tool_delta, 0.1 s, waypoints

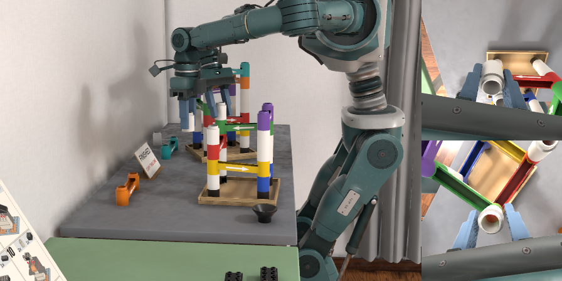R 26 271 1569, 21 94 -27, -79 0 -61, 40. L -60 274 1434, 0 100 0, 38 0 93, 31. Base. Camera 486, 0 22 98, 100 1 0

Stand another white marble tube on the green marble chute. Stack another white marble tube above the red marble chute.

R500500499499500502505 L501500501500500501470 B500500500
